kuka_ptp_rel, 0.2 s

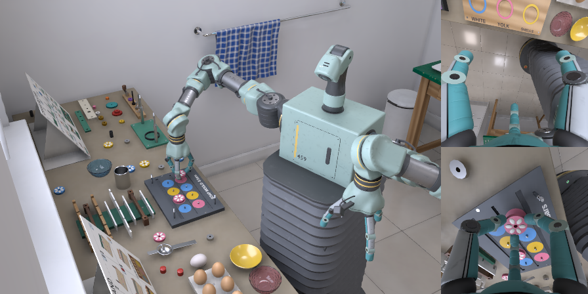R joints 75 107 -96 125 -123 84 76, 223 -516 51, 0 0 -100, -17 99 0, 37, tips 0 -24 146, 24 14 146, -23 14 146. L joints 124 58 -89 117 -111 138 -58, 359 287 354, 0 0 -100, 34 -94 0, 142, tips 0 82 147, 71 -41 147, -71 -41 147. Torso joints 325. Base. Camera 1220 627 1200, -61 -56 -56, -67 74 -1

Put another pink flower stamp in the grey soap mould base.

R: PTP_REL {A1 -0.06, A2 0.08, A3 -0.10, A4 0.03, A5 0.00, A6 -0.18, A7 0.04}
R: GRIP(21.9)
